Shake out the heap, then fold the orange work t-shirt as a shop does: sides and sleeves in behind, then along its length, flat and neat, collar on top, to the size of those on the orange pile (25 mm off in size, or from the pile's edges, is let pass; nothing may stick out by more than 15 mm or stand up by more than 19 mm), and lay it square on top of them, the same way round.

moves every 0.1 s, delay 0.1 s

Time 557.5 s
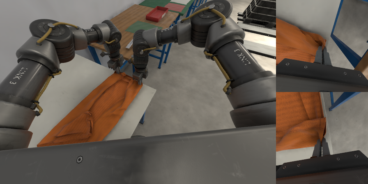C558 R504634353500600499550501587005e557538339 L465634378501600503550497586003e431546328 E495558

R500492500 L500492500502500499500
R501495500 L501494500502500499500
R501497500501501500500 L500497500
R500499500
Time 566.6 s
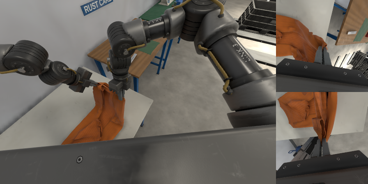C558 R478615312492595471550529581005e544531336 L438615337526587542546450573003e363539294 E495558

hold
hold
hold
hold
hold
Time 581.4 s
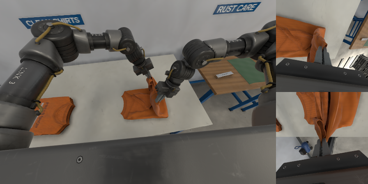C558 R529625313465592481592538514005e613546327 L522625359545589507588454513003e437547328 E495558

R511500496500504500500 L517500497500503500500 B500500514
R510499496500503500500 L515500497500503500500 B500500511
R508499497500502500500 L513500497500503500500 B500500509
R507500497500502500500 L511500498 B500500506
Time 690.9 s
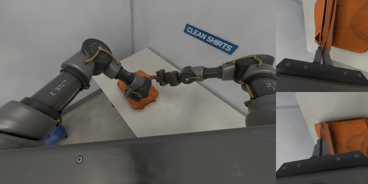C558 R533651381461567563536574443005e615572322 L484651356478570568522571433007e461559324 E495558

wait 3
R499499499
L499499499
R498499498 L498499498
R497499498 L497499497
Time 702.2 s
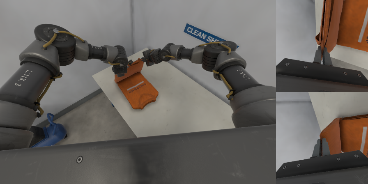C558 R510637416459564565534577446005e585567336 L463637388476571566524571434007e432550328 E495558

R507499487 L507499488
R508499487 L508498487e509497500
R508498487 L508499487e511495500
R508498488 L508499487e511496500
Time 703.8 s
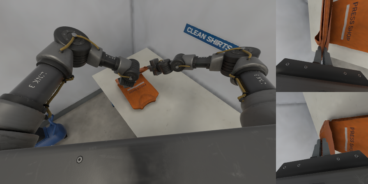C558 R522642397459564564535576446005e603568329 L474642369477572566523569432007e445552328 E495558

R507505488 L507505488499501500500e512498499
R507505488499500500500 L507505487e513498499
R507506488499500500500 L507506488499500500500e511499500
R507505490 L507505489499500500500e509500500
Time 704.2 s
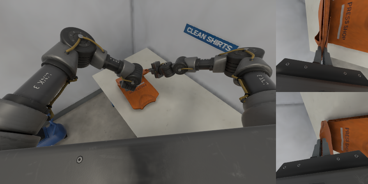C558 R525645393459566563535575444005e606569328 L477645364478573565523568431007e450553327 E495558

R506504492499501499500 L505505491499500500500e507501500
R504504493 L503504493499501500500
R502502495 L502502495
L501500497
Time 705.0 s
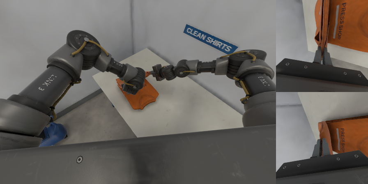C558 R527647390460567563536574443005e608570327 L479647361479574564522567430007e452554327 E495558

hold
hold
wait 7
R500499499
R500498499 L500498500
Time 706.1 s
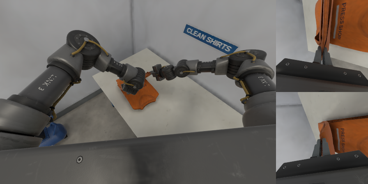C558 R527647389460567563536574443005e608570327 L479647361479574564522567430007e452554327 E495558

R500497500 L500497499
R500497500 L500496499
R500496500 L500496499
R500495500 L500496500499500499500
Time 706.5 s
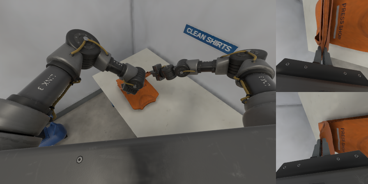C558 R527646389460567563536574443005e608569327 L479646361479574564522567430007e452553327 E495558

R500495500 L500496500
R500495499 L500496500500500500500
R500495499 L500495499
R500495499 L501495499
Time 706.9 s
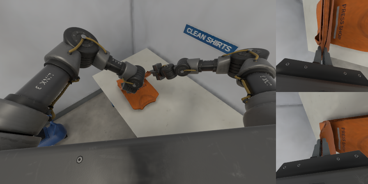C558 R527644389461567563536574443005e609568327 L480645361479574564523567429007e452552327 E495558

R500495500 L500495499500500500500
R500495500 L500495499
R500495500 L500495500
R500496499 L500496500e505491499
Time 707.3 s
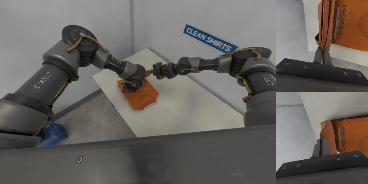C558 R527642389460567563536574444005e609567327 L480643361479574563523567429007e451550327 E495558

R500496499 L500496499e507489499
R501497499 L500496499500500500500e505490499
R501497500 L501497499e503494499
R500498500 L500498500e502497500
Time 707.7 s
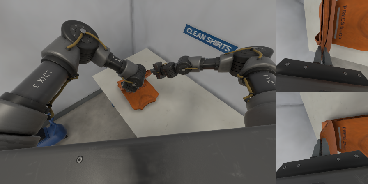C558 R527641389460567563536574444005e609566327 L480641361479574563523567429007e453546327 E495558

hold
R499498500
hold
hold
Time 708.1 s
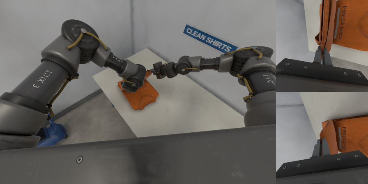C558 R527642389461567563536574443005e609566327 L480642361479575563523567429007e453547327 E495558

hold
hold
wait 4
R501501499 L501501498
R501503498 L501503497
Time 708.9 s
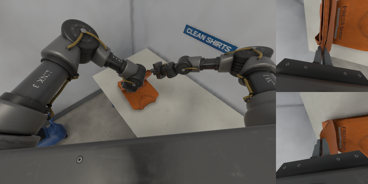C558 R527642389460567563536574443005e609566327 L480642361479575563523567429007e453547327 E495558

R502506496 L502505496
R503507495 L502506496
R503508495 L503508495
R503509495 L503510494
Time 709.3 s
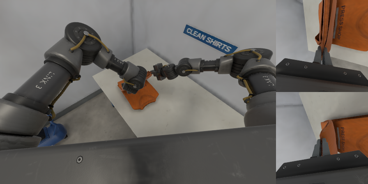C558 R528644387461567563536574443005e610568326 L481644359479575563523567429007e455549326 E495558

R504511494 L503510494
R504511494 L503510494
R503510495 L504510494
R503510495 L504511494
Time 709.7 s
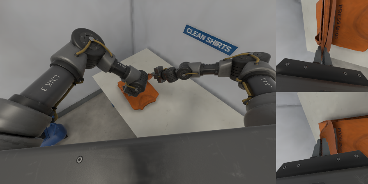C558 R529649385460567563536574443005e611571324 L482649357479575563523567429007e457553326 E495558

R504511494 L503511494
R504511494 L503511494
R503510495 L503510494
R503511495500499500500 L503510494
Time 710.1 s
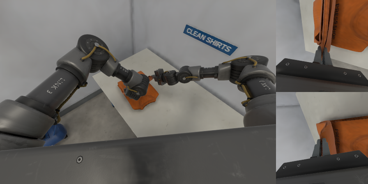C558 R531653383461567563536574443005e612574323 L484653355479575563523567429007e460557325 E495558

R503511495 L503510495
R503511495500500501500e501506498 L503510495501500500500
R503511495e501506498 L503511495
R503510495501500501500e501506498 L503511495501500501500
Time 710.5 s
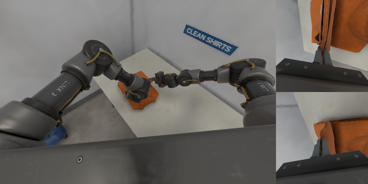C558 R532658381460567563536575444005e613576322 L485657353479574564523567430007e462561324 E495558

R503510495e501507497 L503510495502499501500
R503510496 L503511495
R503511496 L502511495
R503512495501500501500 L502511495501500501500e503515496
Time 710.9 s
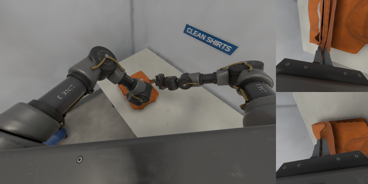C558 R533662379459566563535575444005e613579321 L486662351478573565524569431007e465566322 E495558

R502511495 L503511495e501517496
R502511495 L503511496501500500500e501518495
R502511496501501500500 L502511496502500500500
R502511496 L502511496
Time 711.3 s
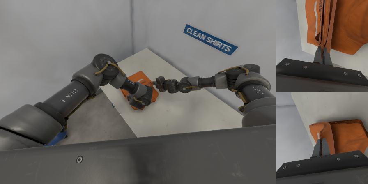C558 R534667378459565564535576445005e613583319 L487667349477572566524570432007e466573320 E495558

R502511496501500501500 L502511496501500501500
R502511496 L502511496501500501500e501515495
R503511496501500501500 L502511496e499518494
R503511496 L502512496502499500500e499519494
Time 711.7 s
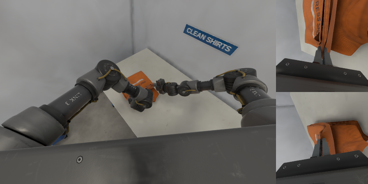C558 R535672376458564564534577446005e613587318 L488671348477571567523571433007e466579318 E495558

R502511496 L502512496e501518493
R502512496501500500500 L502511496502500501500e501517493
R502512496502500501500 L502510497e500516493
R502511496 L502512496501500500500e500516493
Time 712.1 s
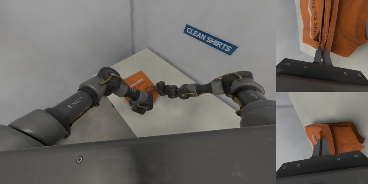C558 R536676374458563565534578447005e612590316 L489676346476569568523572435007e467586315 E495558

R502511497 L502512496502499500500e501515493
R502511498 L501511496e501515492
R502511497501500501500 L502510497e500513493
R502509497 L501509498501500501500e499512494
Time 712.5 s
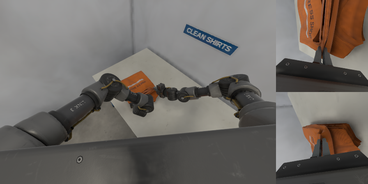C558 R537681373457562566533578447005e611593315 L490681345475568569524573436007e467591313 E495558

R501507498 L501507498e498511495
R500504499 L500505498e497508496
L500503500501500500500e498504498
R500501500 L500501500
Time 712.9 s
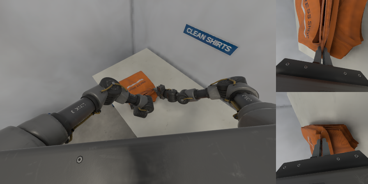C558 R537683373457562566533579448005e611595314 L490683345474567570523574437007e466595311 E495558

hold
R500500500
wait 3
R499500501
hold
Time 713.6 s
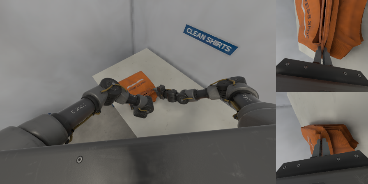C558 R537683373457562566533579448005e611595314 L490683344474567570523574437007e466595311 E495558

hold
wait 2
R500500500501501500500 L500501500
R501501499 L500502499e496505499
R501502498 L500503498e495507498
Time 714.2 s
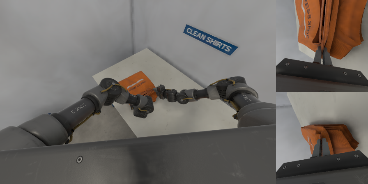C558 R537684373458562566533579448005e611596314 L491683344474567570523574437007e466596311 E495558

R501503498501500501500 L500503498e495507498
R501503498502500501500 L500503499e496507497
R502504498 L501504498e496508497
R502505497501501501500 L501505498e497507497
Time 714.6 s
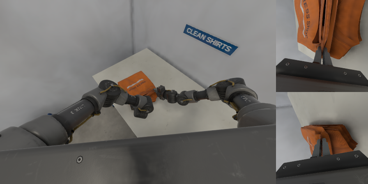C558 R538685372457560567532580449005e611597313 L491685344474567570523574437007e464599309 E495558

R502505497502501501500 L501505498e498506497
R502504497 L501505497e497507496
R502504498502500501500 L501505497e497508496
R501505498 L501505498e497507497
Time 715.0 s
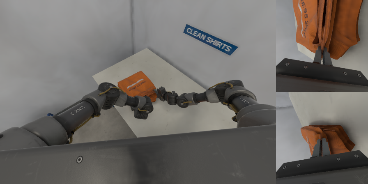C558 R538686371457558569531581451005e611599311 L491687343474567570523574437007e463602308 E495558

R501506498502500501500 L501505498e497506497
R501504499 L501505498e496506496
R501504499501500501500 L501505498e496506497
R501504499 L501504498e496505498
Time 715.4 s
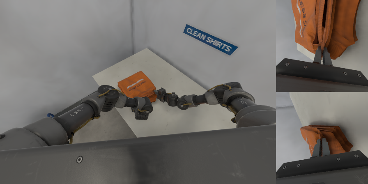C558 R539688370456556570530583453005e610601310 L492688342474566570523575438007e462604307 E495558

R501503499501501500500 L501504498e496505498
hold
hold
R500502500499500500500
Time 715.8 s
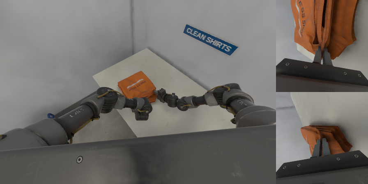C558 R539689370456555571529583453005e610602310 L492689342474566570523575438007e461605306 E495558

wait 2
R501502500 L501501499
R501501499 L501501499498500500500e495503500
R502501499 L501500498e494504499
R502500499 L501500498e494504499
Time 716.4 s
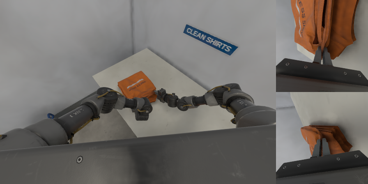C558 R539688370456555571529583453005e610602310 L492689342474567570523575438007e460606306 E495558

R502500498499499499500 Le495504499
R502500498 L501500497
R502500498 L502499497e495504499
L502500498498500499500e494504499
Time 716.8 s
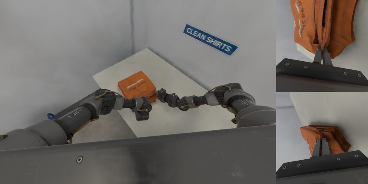C558 R540688369456556570530583453005e611601309 L493688341474567570523574437007e458608304 E495558

R501500499 Le496502499
L500501499499500500500
hold
hold
